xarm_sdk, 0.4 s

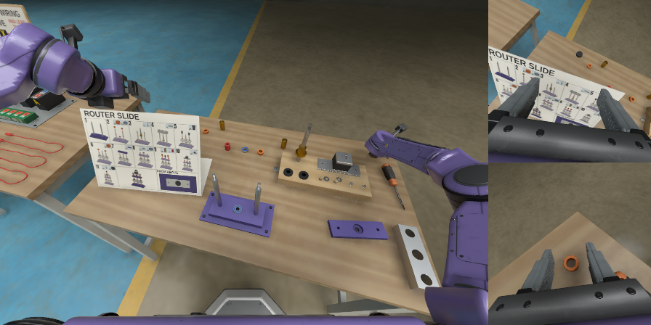R 696 -591 51, 51 -56 -65, -74 -67 0, 52. L 574 310 371, 71 5 -71, 7 -100 0, 94. Base. Head 0 50. Camera 128 0 636, 64 0 -77, 0 -100 0
right.set_servo_cartesian([695.6, -590.7, 50.8, -180.0, -49.5, -47.7])
right.set_gripper_position(474)
left.set_servo_cartesian([573.6, 310.3, 371.1, 179.9, -45.1, 4.0])
left.set_gripper_position(850)
base.move(0.0, 0.0, 0.0)
head.move(-0.1, 50.0)

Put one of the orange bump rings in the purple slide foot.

right.set_servo_cartesian([697.9, -590.1, 41.4, -180.4, -50.0, -47.4])
left.set_servo_cartesian([573.4, 310.5, 371.1, 179.9, -45.1, 4.0])
